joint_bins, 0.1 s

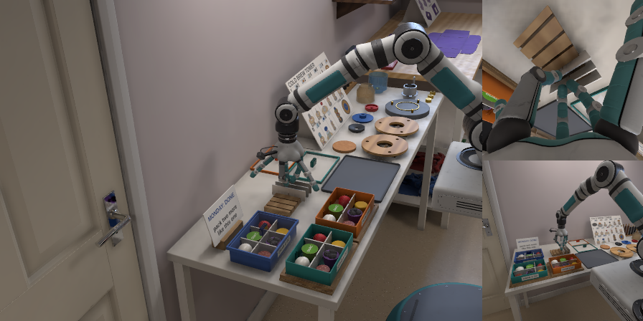R joints -18 36 89 0 54 109, 624 189 76, 0 0 -100, -2 -100 0, 13, tips 0 -15 146, 112 -37 129, 9 12 146, -9 12 146, -113 -37 129. Torso joints 584. Base. Camera -2 1631 988, 43 -77 -47, -89 -46 -6

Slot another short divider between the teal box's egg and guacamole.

128 130 128 128 126 126 22 128 128 128 128 128 128 128 128 128 128 128 128 128 128 128 128 128 128 128
